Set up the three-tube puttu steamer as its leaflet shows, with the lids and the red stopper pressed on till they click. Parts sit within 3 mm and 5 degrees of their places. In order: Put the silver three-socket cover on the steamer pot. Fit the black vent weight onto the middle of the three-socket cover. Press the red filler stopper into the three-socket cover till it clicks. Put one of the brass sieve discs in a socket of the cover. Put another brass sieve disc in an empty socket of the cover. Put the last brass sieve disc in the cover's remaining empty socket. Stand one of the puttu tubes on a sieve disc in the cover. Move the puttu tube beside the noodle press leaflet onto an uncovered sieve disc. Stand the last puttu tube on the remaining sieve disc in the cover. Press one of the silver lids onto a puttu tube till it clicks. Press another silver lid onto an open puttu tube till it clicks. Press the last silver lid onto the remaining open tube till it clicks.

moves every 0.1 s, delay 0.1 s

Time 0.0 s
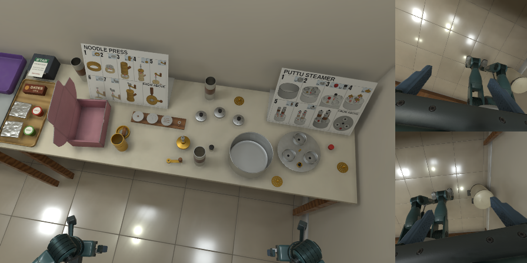C568 R574782250500600499600500498110e610736185 L401783254500600500600500498110e350735199

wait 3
L499500499500499499500
L498501499500498498500e498504496
L497501499501497498500e498504494
L498501499501496498500
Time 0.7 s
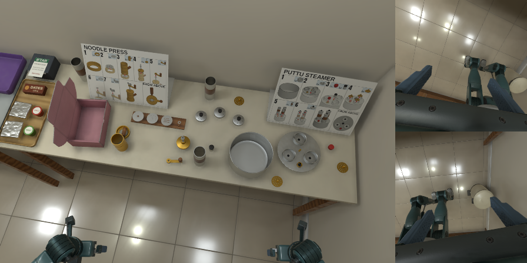C568 R574782250500600499600500498110e610736185 L400783253502600500600498500110e350736198

L498501498500496497500e497508494
L497502498500496496500e497509493
L498502498501495495500e496512492
L499503498501495495500e496513493
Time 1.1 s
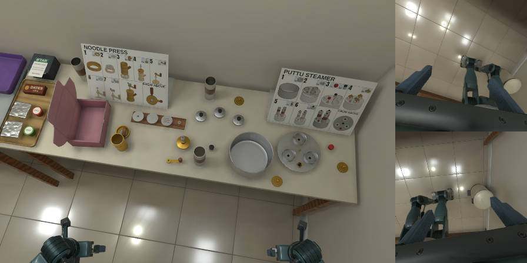C568 R574782250500600499600500498110e610737185 L399784253505600501600495505110e349739195

L500504498500495495500e495515494
L501504498500495494500e496516495
L503504499500496493500e496518497
L505505499500497493500e496519498
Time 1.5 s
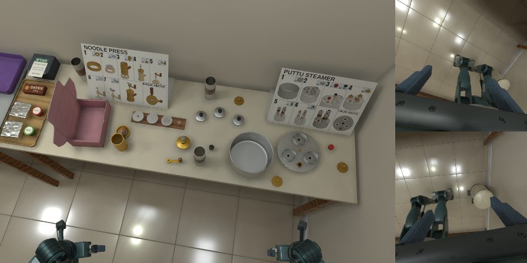C568 R574782250500600499600500498110e610736185 L400785252515599502598485513110e347745193

L508505500500497493500e496520500
L510505501500497492500e498520504
L512504501500498492500e498520506
L514504502500500493500e499519509
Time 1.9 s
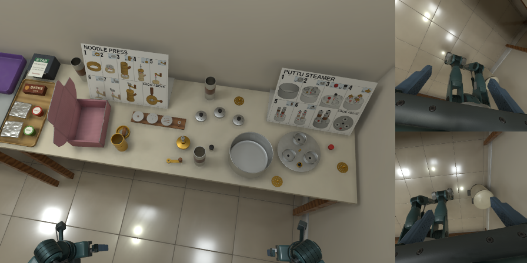C568 R574782250500600499600500498110e610736185 L403787252525597503595475517110e345754193

L516503502499501494500e500518513
L518503502499502494500e500518515
Re500500500 L520501502499503495500e501514518
L521500502499504496500e501510521
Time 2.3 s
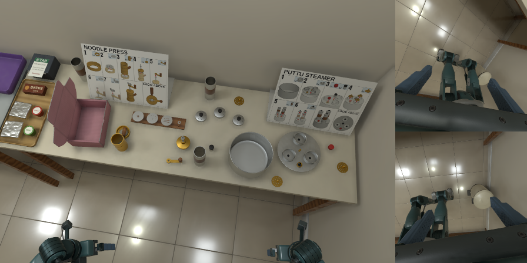C568 R574782250500600499600500498110e610736185 L410788253533594502593467516110e345762198

Re500500499 L523499503499505497500e504507524
L523499502499505498500e504504525
L521498501499505499500e504500524
L520498500500505501500e506497524
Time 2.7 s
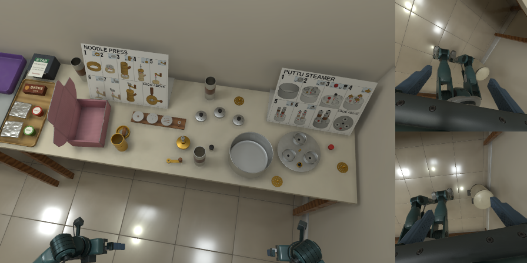C568 R574782250500600499600500498110e610736185 L420788254537593498593463510110e347765207

Re500500500 L519498500500505503500e507493523
Re500500500 L517498499500505504500e507489522
L515497499500505505500e507487520
L513498499500504505500e508486519
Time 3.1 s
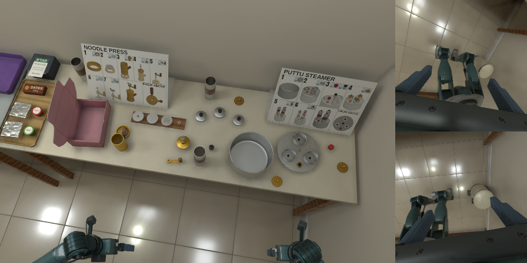C568 R574782250500600499600500498110e610736185 L427787253533594495594467504110e349762217

L510498499501503506500e508484516
L508498499501503507500e508481514
L506498499501503508500e508480513
L504498499501502508500e508478510
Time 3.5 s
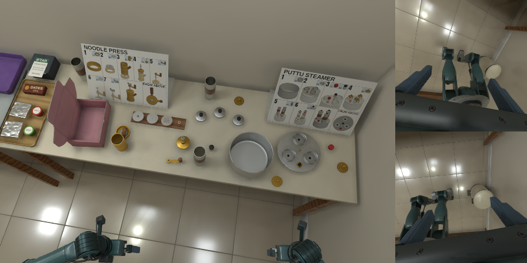C568 R574782250500600499600500498110e610736185 L432786253522597495597477498110e353755224

L502499499502501508500e507479507
L501499499502500507500e507481505
L500499500501500507500e506482504
L499499501501499506500
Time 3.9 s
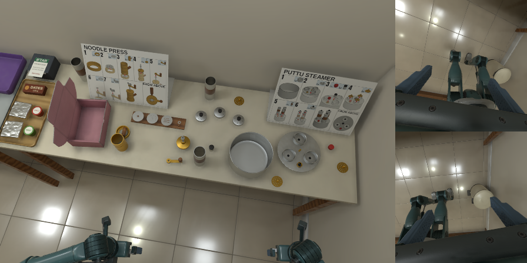C568 R574782250500600499600500498110e610736185 L432786253511599497599489496110e356747228

L498498501501499506500e505485502
L498499500501499505500
L498499500502499504500e505487499
L498500500501500503500
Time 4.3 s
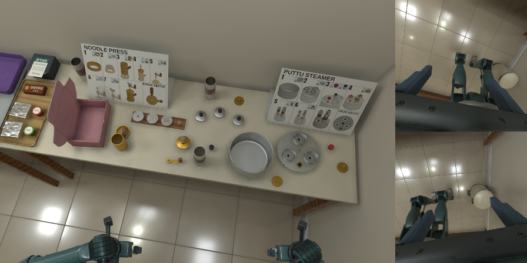C568 R574782250500600499600500498110e610736185 L431785253503600499600497498110e359741229

L499499500501500502500
L499499500
L500499500500500501500
hold
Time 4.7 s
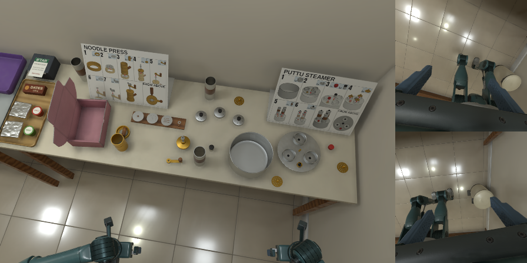C568 R574782250500600499600500498110e610736185 L431785253500600500600500498110e359738229

L500500500
hold
hold
hold
hold
